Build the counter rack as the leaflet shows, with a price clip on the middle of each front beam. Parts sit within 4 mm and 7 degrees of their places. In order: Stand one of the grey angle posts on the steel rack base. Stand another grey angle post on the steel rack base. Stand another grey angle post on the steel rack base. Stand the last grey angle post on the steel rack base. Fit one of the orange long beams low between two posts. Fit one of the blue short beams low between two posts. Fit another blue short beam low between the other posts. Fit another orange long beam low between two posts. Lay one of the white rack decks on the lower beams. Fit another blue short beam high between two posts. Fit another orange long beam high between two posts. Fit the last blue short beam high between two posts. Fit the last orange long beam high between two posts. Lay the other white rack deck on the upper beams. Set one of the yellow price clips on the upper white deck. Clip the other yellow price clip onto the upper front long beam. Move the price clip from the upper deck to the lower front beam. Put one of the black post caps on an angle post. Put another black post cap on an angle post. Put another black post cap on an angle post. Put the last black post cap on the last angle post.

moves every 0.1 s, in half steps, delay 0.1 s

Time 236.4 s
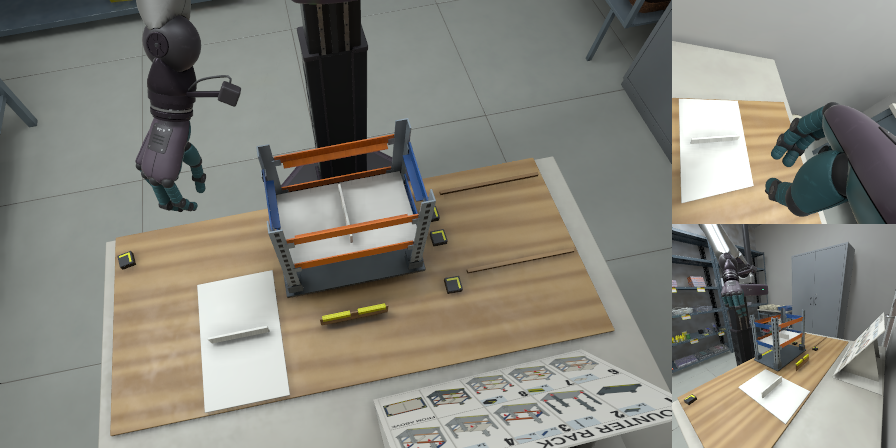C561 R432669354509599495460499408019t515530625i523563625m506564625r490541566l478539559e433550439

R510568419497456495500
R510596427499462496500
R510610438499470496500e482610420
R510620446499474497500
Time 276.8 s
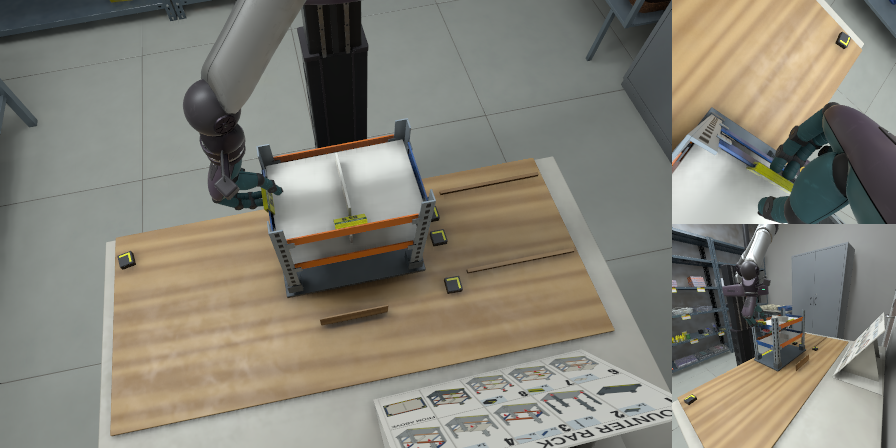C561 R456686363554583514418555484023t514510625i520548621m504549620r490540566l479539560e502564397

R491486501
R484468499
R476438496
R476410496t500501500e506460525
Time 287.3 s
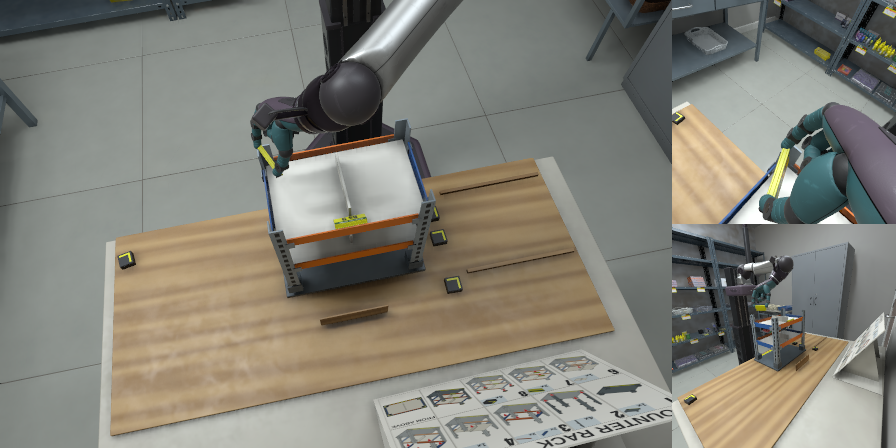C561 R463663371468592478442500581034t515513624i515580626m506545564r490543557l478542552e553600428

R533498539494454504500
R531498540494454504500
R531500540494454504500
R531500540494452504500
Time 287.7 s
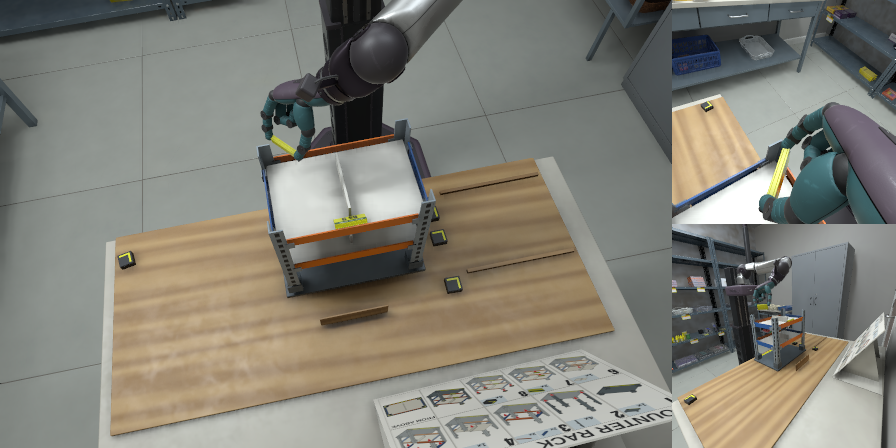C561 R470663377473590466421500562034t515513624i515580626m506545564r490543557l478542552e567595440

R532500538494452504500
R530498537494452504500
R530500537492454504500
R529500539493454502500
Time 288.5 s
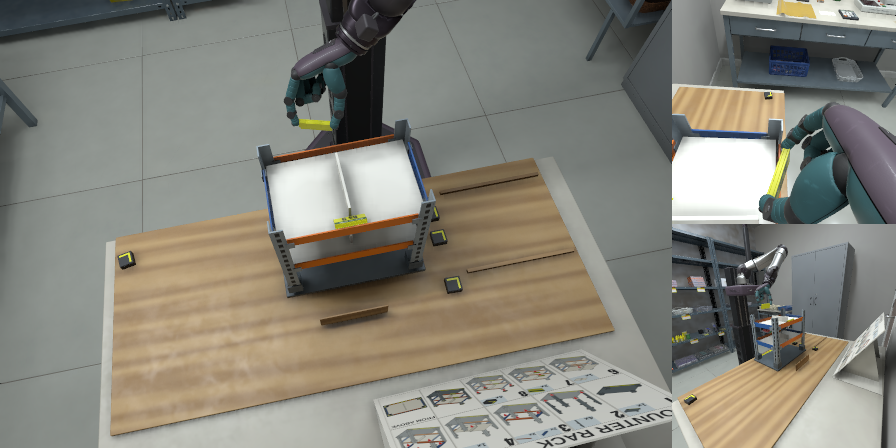C561 R482664390495586450400499508034t515513624i515580625m506545564r490543557l478542552e570569457

R527550528492458499500
R523560514494470500500
R515560499494482498500
R506544494
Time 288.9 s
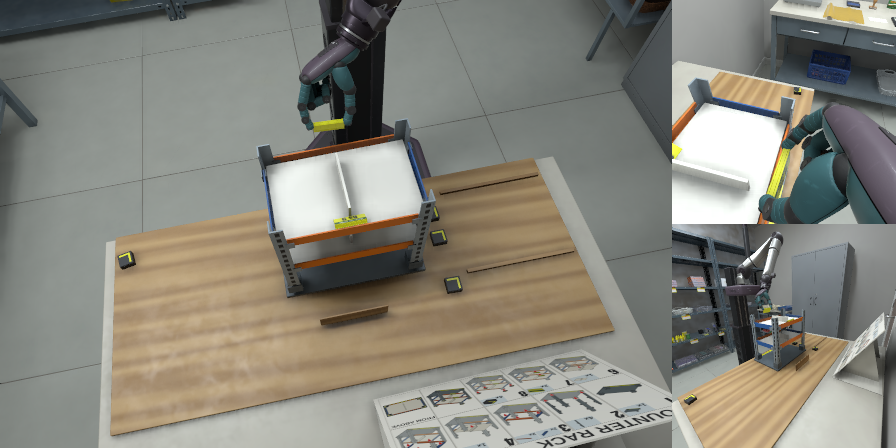C561 R487672394507585447401498484034t515513624i515580625m506545564r490543557l478542552e554557448

hold
hold
hold
hold
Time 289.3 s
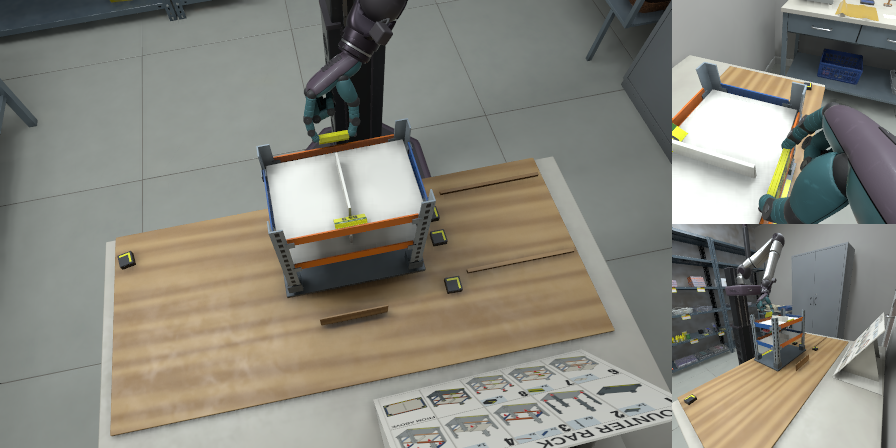C561 R488678393509584446402498481034t515513624i515580625m506545564r490543557l478542552e552561443

hold
hold
R496500501
hold
hold
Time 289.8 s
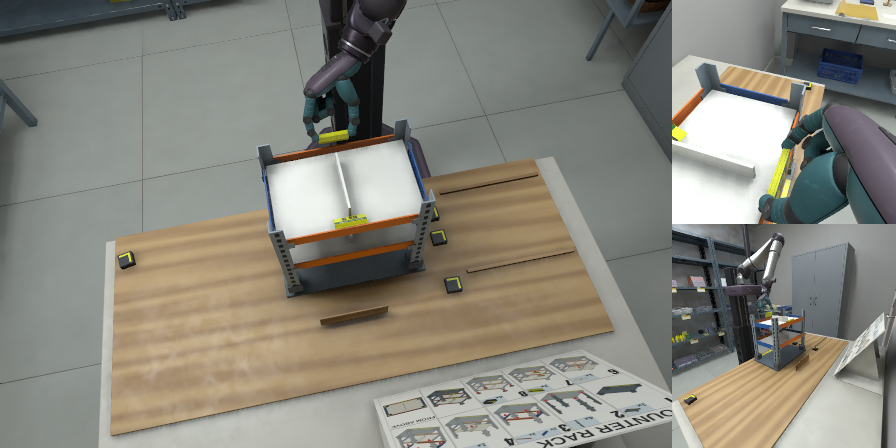C561 R488678393509584446402498481034t515513624i515580625m506545564r490543557l478542552e552561443

hold
R499508497510498501500
R497514495518498502500
R499514489
R499510489508498501500
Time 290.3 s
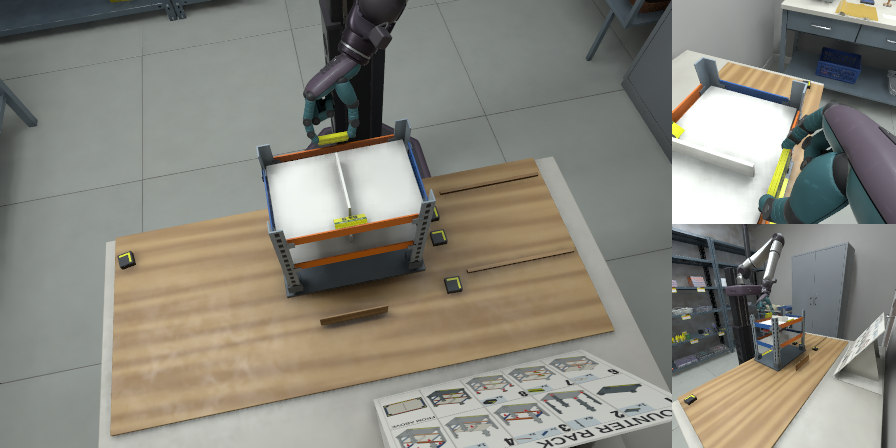C561 R488679393509586450402499480034t515513624i515580625m506545564r490543557l478542552e552562443

R500508494t499508500
R498508499
R497510503498500499500
R496508505496500499500
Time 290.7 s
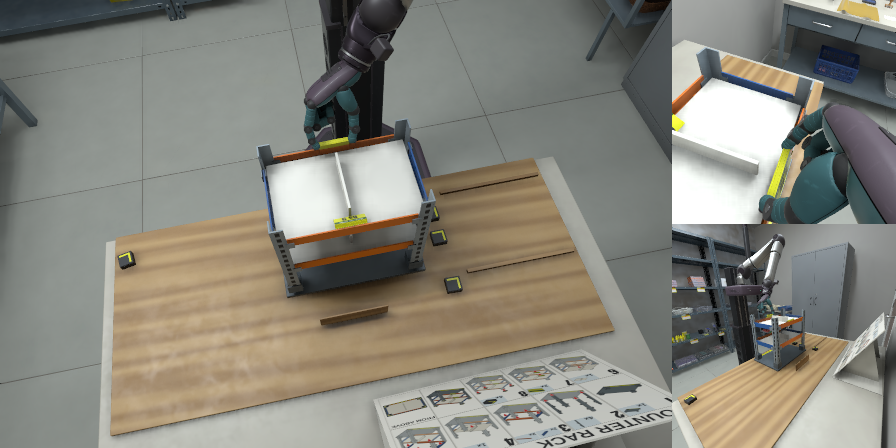C561 R488681391509588454402499479034t515513624i515579625m506545564r490543557l478542552e552563442

R496508505494500500500
R496506505
R498504506496500499500
hold
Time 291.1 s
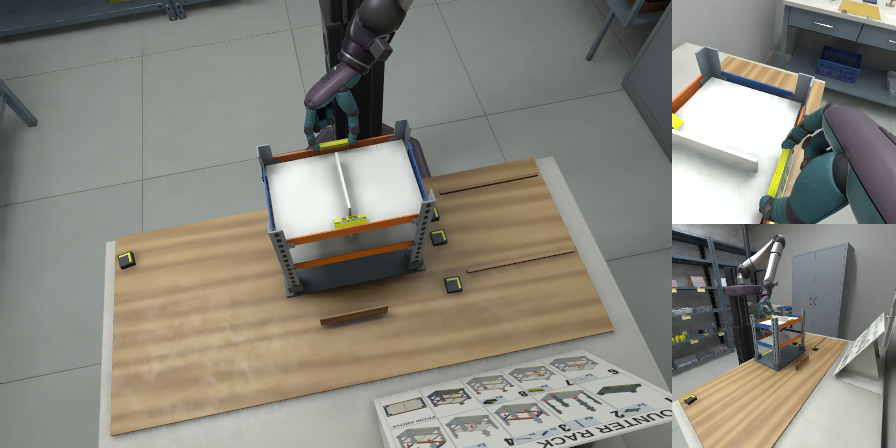C561 R488683392509587452402499479034t514513624i515579625m506545564r490543557l478542552e552565441

hold
R497500501500500500500
hold
hold
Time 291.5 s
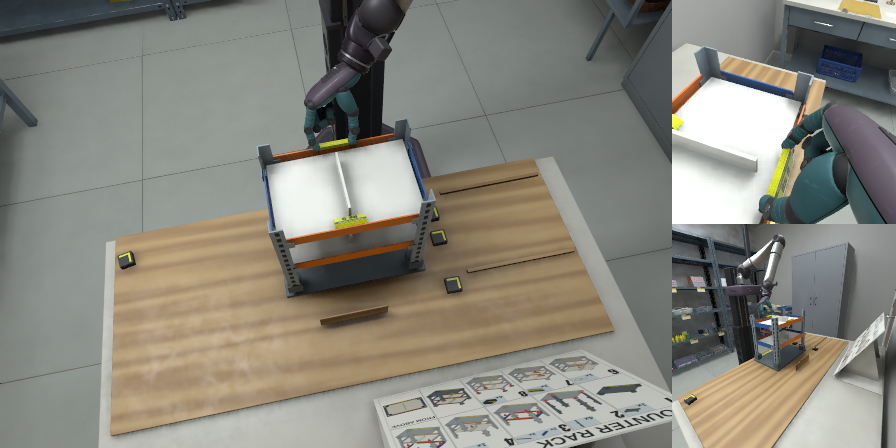C561 R488683392510587451402499479034t515513625i515580625m506545564r490543557l478542552e551565440

Rt500506500i501494500
Rt500502500i500498500
Rt500499500i500501500
Rt500497500i500503500
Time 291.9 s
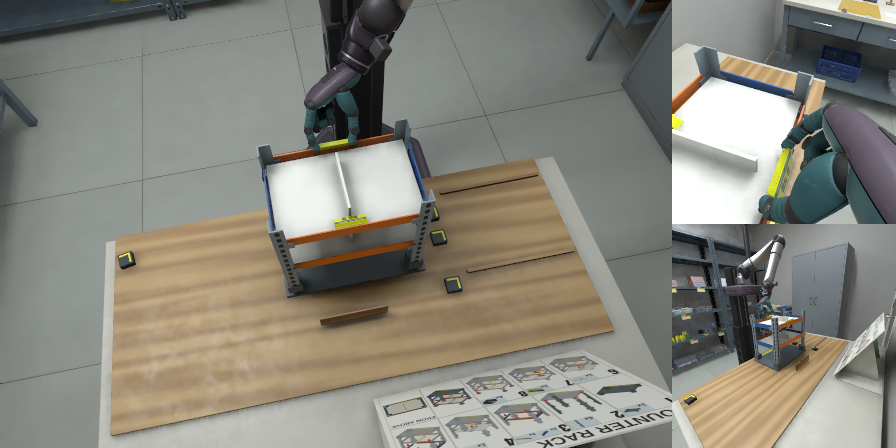C561 R488683392510587451402499479035t515513625i515580625m506545564r490543557l478542552e551565440

Rt500495500i500505500
Rt499494500i500506500m500499504r500500503l500500502
Ri500504500m500499507r500500504l501498505
Rm500499507r500498506l500499504
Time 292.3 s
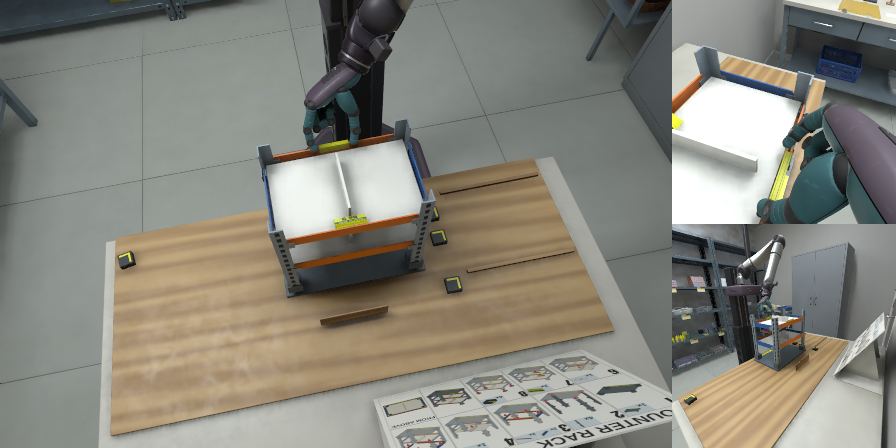C561 R488683392509587451402499479043t515507625i515586625m506544566r490542559l478542553e551565440

R497496501t500498499m500500505r500500503
R498482499m500500503r500500502l500500502
R499464496t500500499m500500502r500500502
R504448476502500501500t500502500
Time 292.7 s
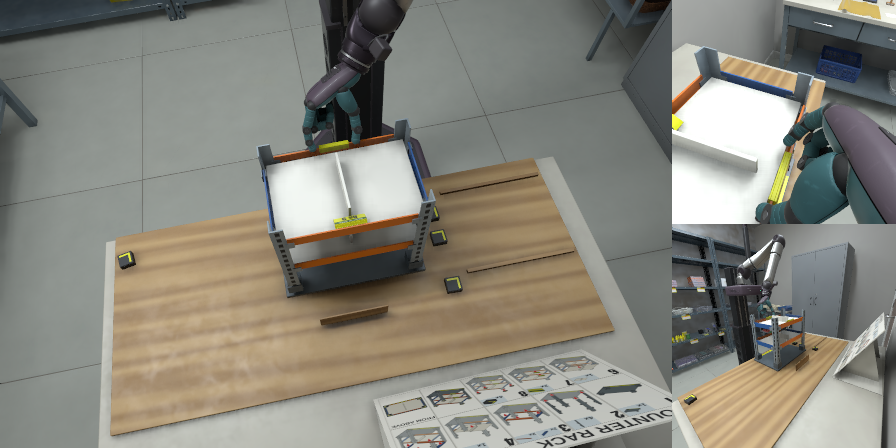C561 R488681391510587451402499479045t515505624i515587625m506544573r490542563l478540557e551563442

R508444450506500502500l500500501
R516458415510500501500r500499501
R522478391512500502500
R525494375514500503500r500499501l501499501
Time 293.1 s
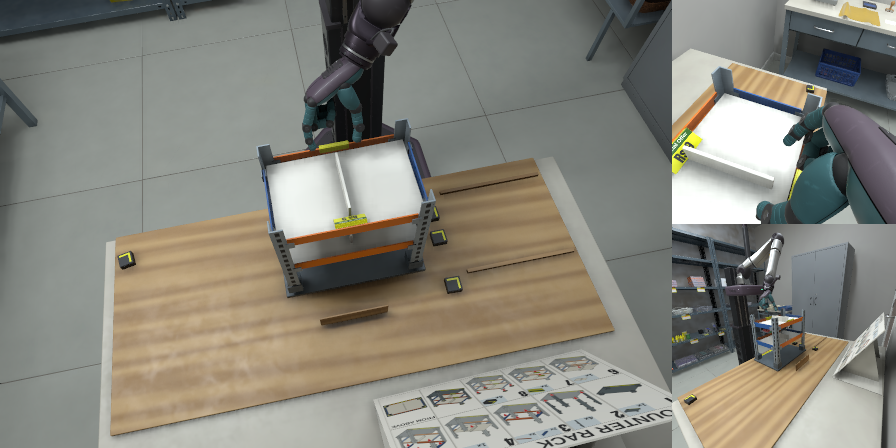C561 R490673382509589454402499479043t515507624i515587625m506544574r490541565l478540558e557563447

R526498372513502504500
R526498372516502503500r500500501e530594472
R524498377514500503500
R520498391514500503500
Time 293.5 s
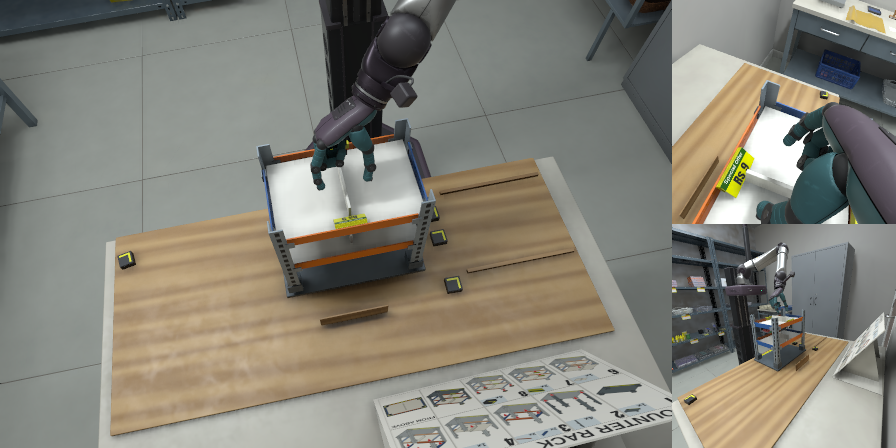C561 R495673359507592463402499480043t515507624i515587625m506544574r490540566l479539559e563579443

R516500408509500503500
R511500442506500502500
R504498474
hold
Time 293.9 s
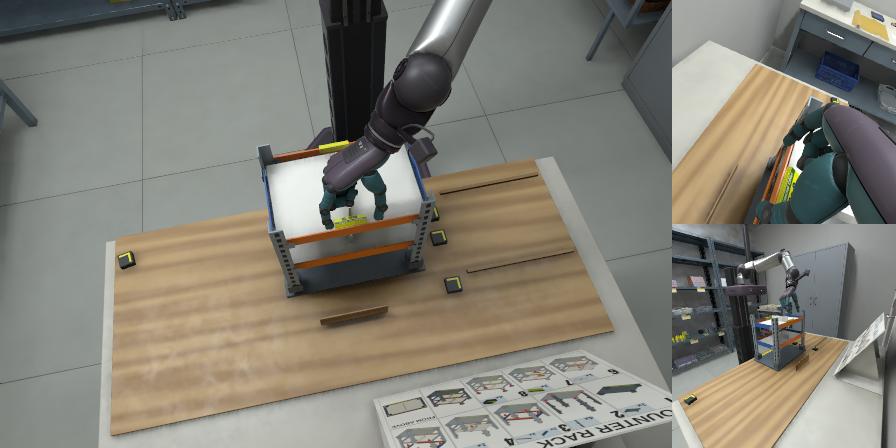C561 R498673344505595468402499480043t515507624i515587625m506544574r490540566l479539559e561586438

hold
hold
R496504507489500496500
R495508515477500494500
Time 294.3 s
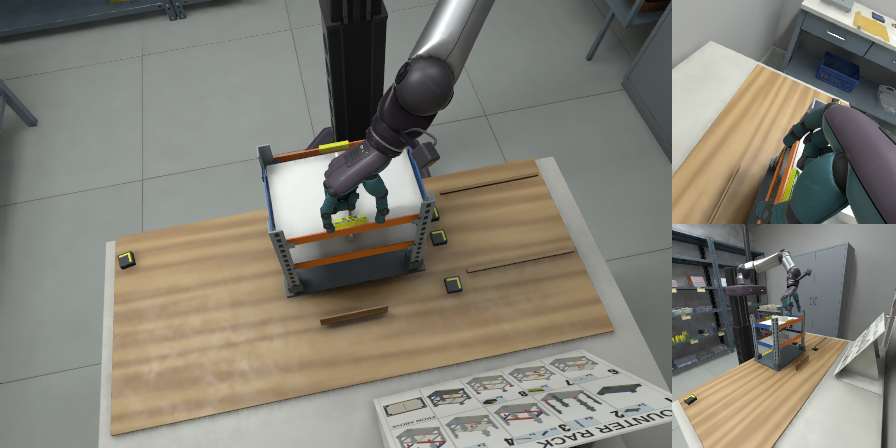C561 R498673344505595468402499480043t515507624i515587625m506544574r490540566l479539559e561586438

R495512521466500493500
R496512526463500492500
R494514525461500491500
R494514525463500492500
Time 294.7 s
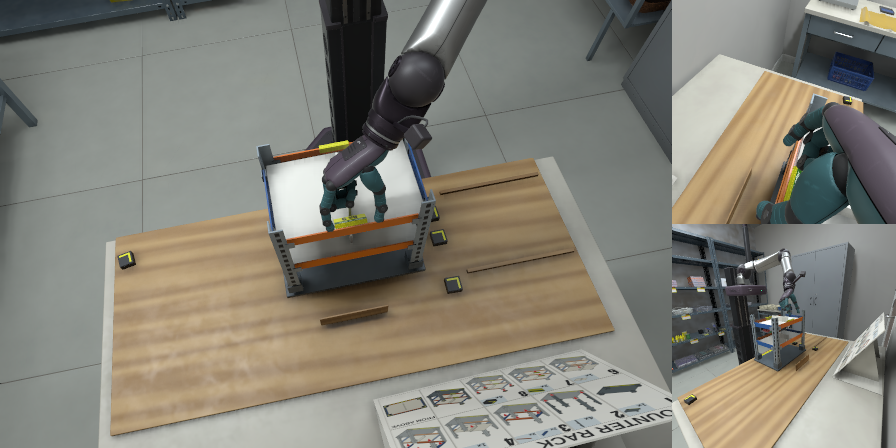C561 R498675346509588453402499480043t515507624i515587625m506544574r490540566l479539559e563584440

R492514523463502492500
R495516521465502492500
R496528518472500495500
R496538511482500496500
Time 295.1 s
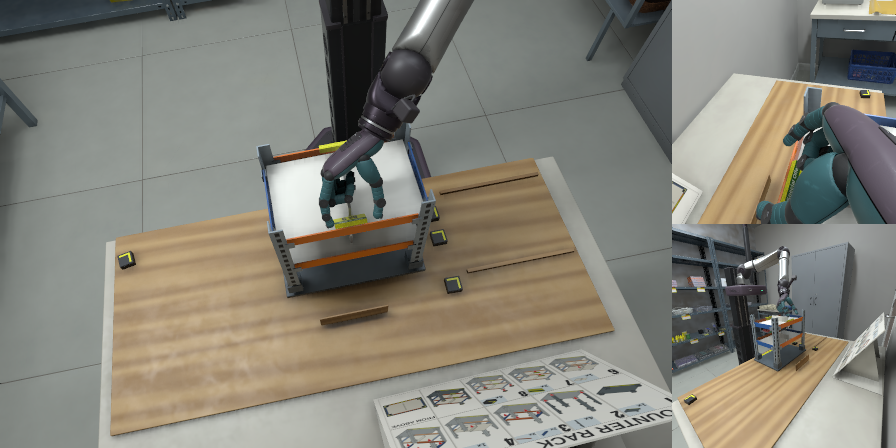C561 R497677349512574434402499481043t515507624i515587625m506544574r490540566l479539559e560581439

R496532505
hold
hold
Rl499500502
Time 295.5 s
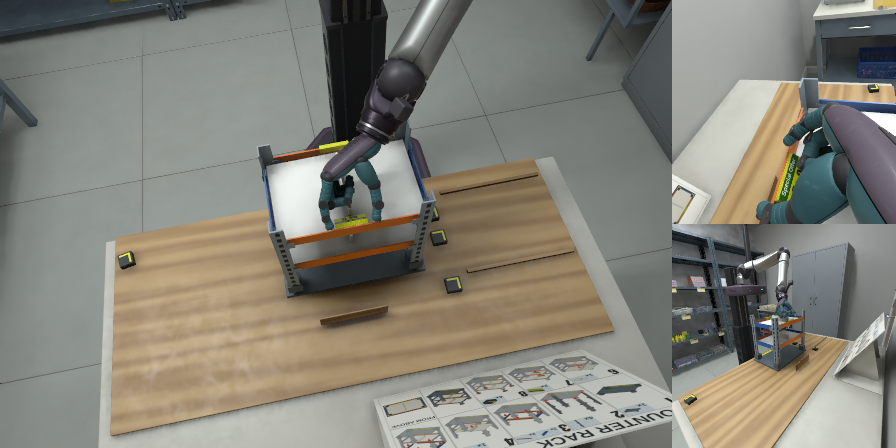C561 R497681350513569429402499481043t515507624i515587625m506544574r490540566l480539558e559584436

hold
Rt500505500i500495500
Rl499500501
Rt500505500
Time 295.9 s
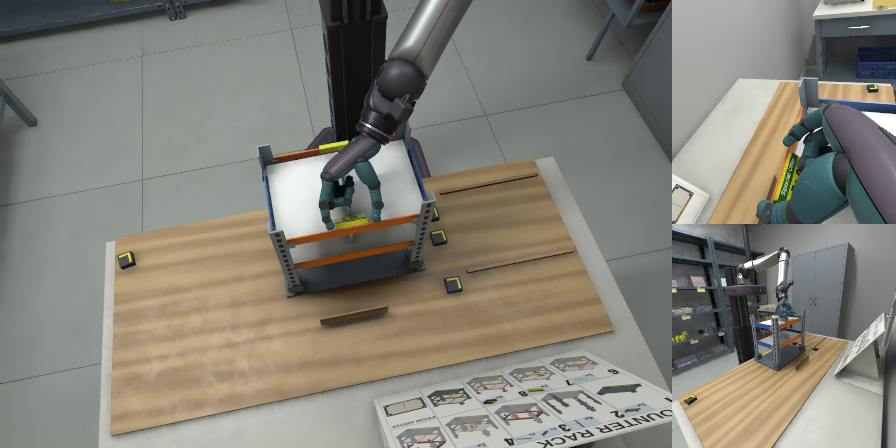C561 R497681350513570430402499481040t515509624i515584625m506544574r490540566l479539559e559584436

Rt500504500i500495500
Rt500504500i500495500
Rt500504500i500495500
Rt500504500i500495500
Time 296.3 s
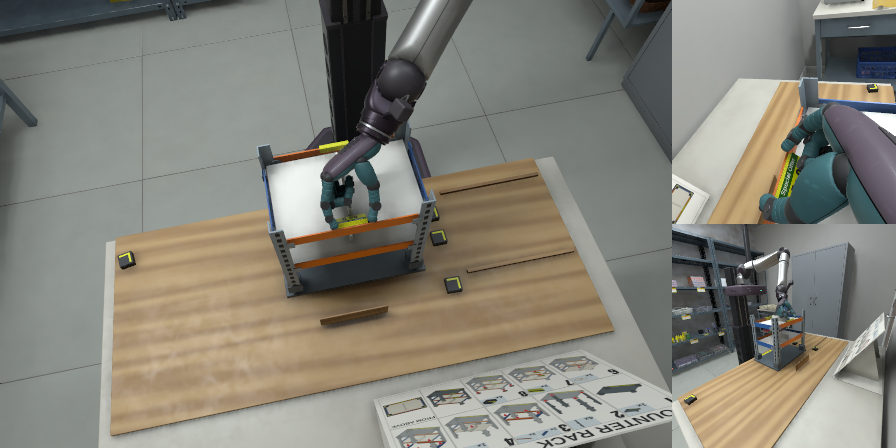C561 R497681350513570430402499481031t515515624i515578625m506544574r490540566l479539559e559584436

Rt500503500i500495500
Rt500504500i500494500
Ri500494500
Rt500504500i500494500
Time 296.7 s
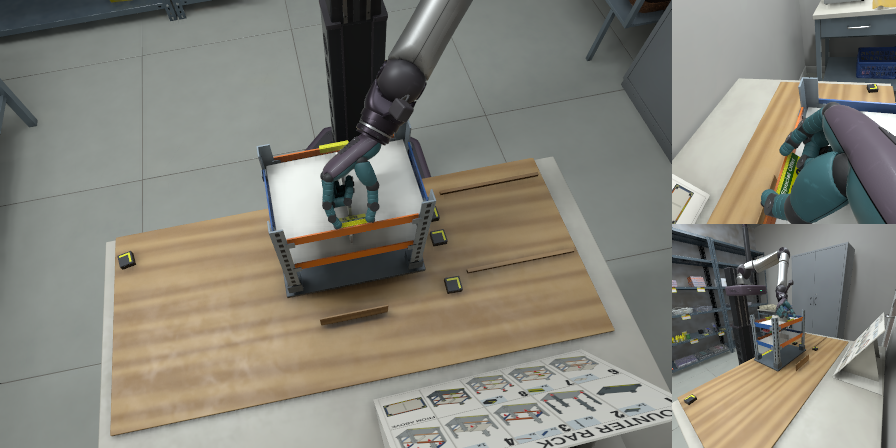C561 R497681350513570430402499481023t515519624i515571626m506544574r490540566l479539559e559584436

Rt500504500i500494500
Rt500504500i500494500
Rt500504500i500494500
Rt500504500i501494500
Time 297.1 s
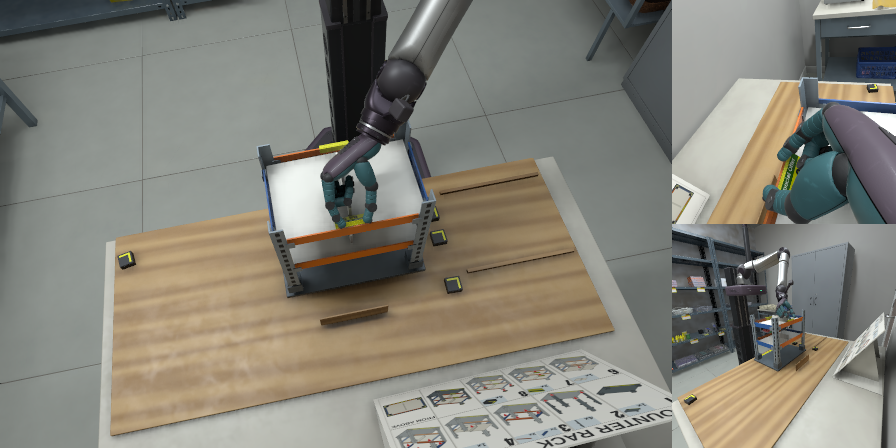C561 R497681350513570430402499481015t515524624i515564626m506544574r490540566l479539559e559584436

Rt500504500i501494500
Rt500504500i501494500
Rt500504500i501494500
Rt500504500i501494500
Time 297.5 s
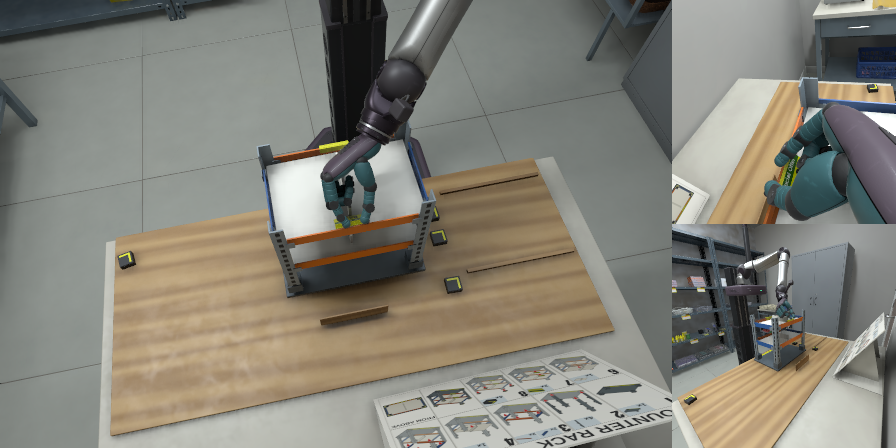C561 R497681350513570430402499481008t515528624i516558626m506544574r490540566l479539559e559584436

Rt500504500i501494499
Rt500504500
Rt500504500
Rt500505500
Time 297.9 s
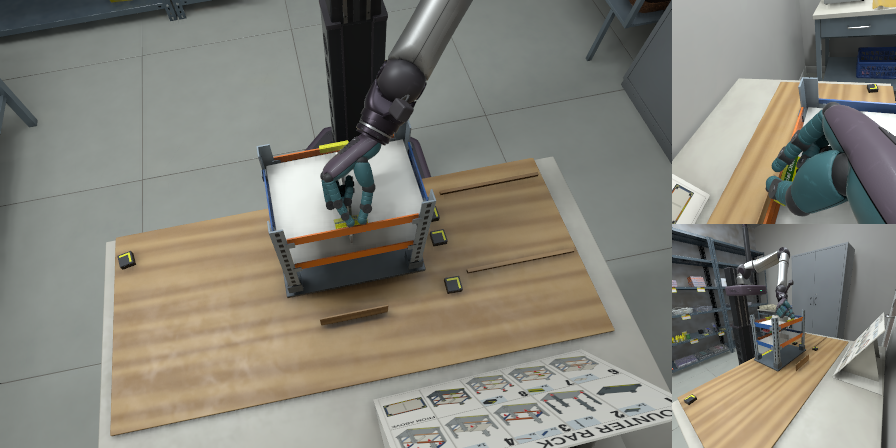C561 R497681350513570430402499481000t515532624i517551625m506544574r490540566l479539559e559584436

Rt500505500
Rt500505500
Rt500505500
R499502502t500505500
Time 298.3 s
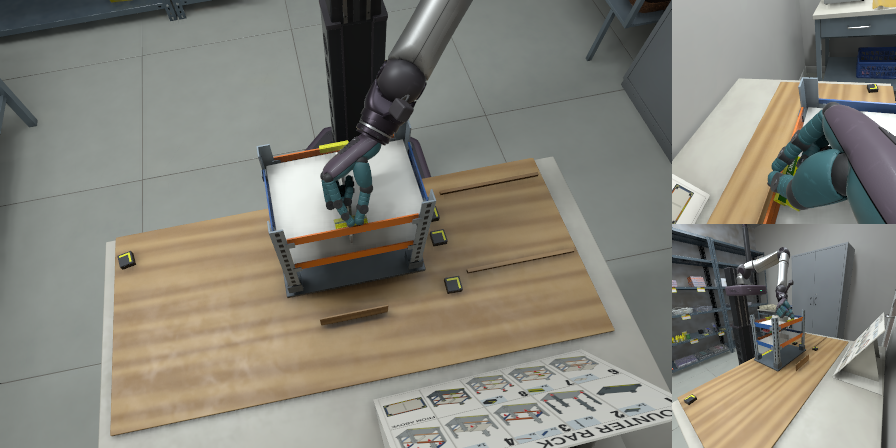C561 R497681350513570430402499481000t516538624i517551625m506544574r490540566l479539559e559584436

R499484502t499505500i499502501
R499464504t500504498i500496499r500500499
R498448506t500507497i501491497m500500497r500500497l500500497
R497446508t501507497l501500497
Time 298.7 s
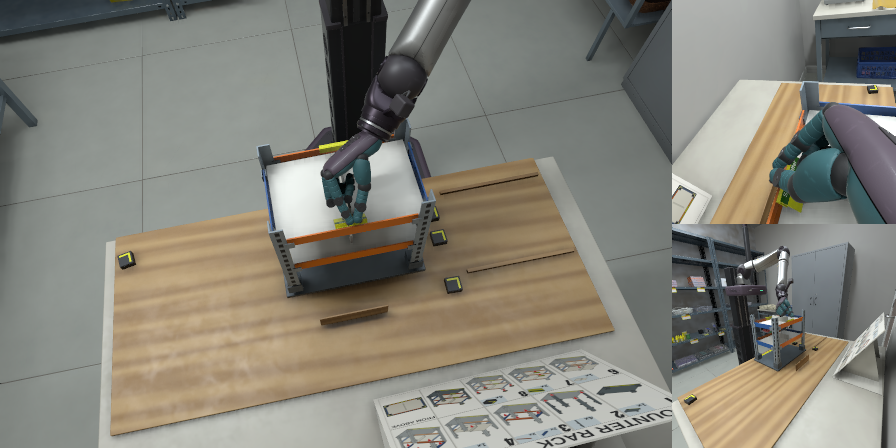C561 R497677350514569429402499481000t515541624i517552625m506544573r490540565l478539559e558579438

R496462505t501505499i501495499m500500497r500500497
Rm500500497r500500497l500501498
Rt501504499m500500497
Rr500501498
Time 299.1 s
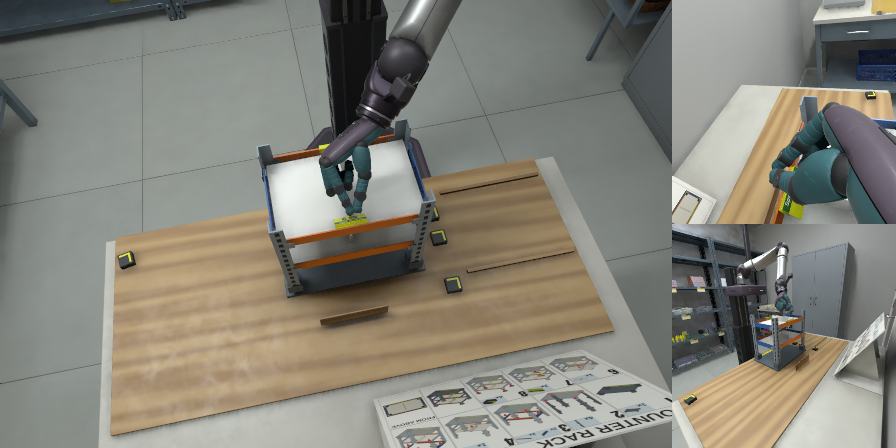C561 R497672351514569429402499481000t515540624i517552626m506544569r490540562l479540556e558576439

hold
R497498501502500501500
R500500494509500503500t500495500i499505501m500500501r500500501l501499501
R500500487520500504500t500479501i498523502m500500504r500500502l500500502
R501500479530500506500t500468500i498534500m500500506l500500502
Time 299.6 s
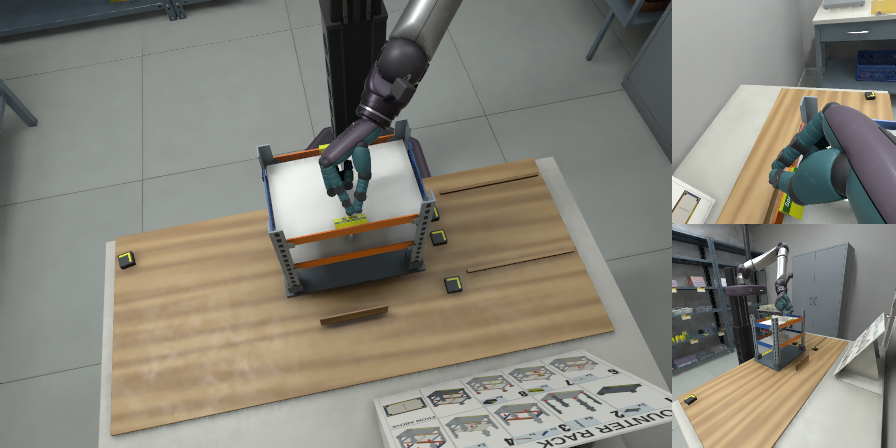C561 R497672351513570430402499481000t515539624i517552626m506544568r490541561l478540555e559576440

R501500479535500508500i499530499r500500502l500500502
R501498477535500508500t500484499r500500502l500500502
R501500477535500508500r500500502
R501498479534500507500t500498500i500500499r500500502l500500501
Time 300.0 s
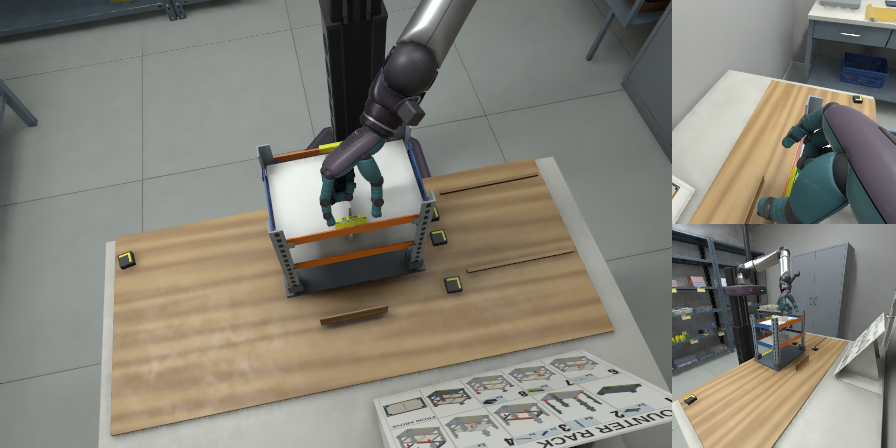C561 R497673347510583445402499480041t515509625i515586626m506544574r490541564l478540558e563582441

R499500483530500506500
R497498491r500499501l501499501
hold
R497498501502500501500
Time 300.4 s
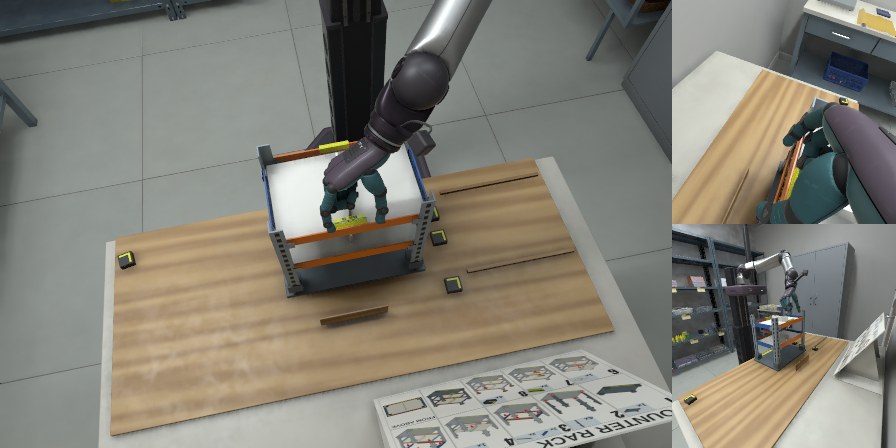C561 R498673344507592460402499480043t515507625i515586625m506544574r490541566l478540559e563587439

hold
hold
R497504508488500498500
R496510513477500494500
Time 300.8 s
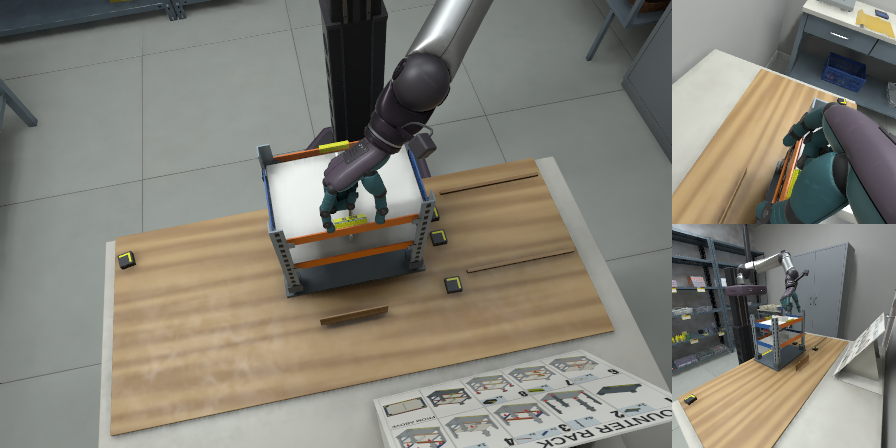C561 R498673344507592461402499480043t515507625i515586625m506544574r490540566l479539560e563587439

R495514521466500493500
R494514525463500492500
R494514525463500492500
R494512525463500492500
